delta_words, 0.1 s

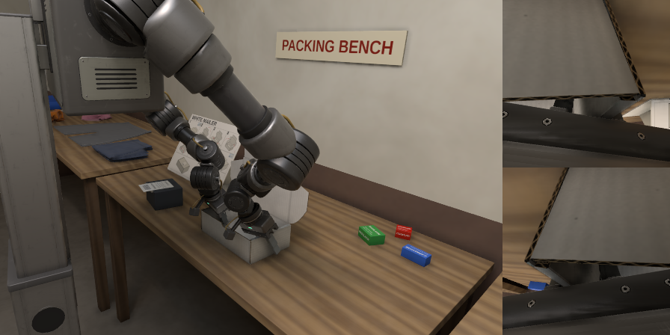R 83 558 928, 49 86 13, -63 25 74, 26. L -82 559 1120, 22 86 46, -63 -23 74, 25. Base. Camera 583, 1 32 95, 100 -4 0

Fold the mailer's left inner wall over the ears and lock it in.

R down 1 tipaway 0 open 34 L down 1 open 35 B500500500
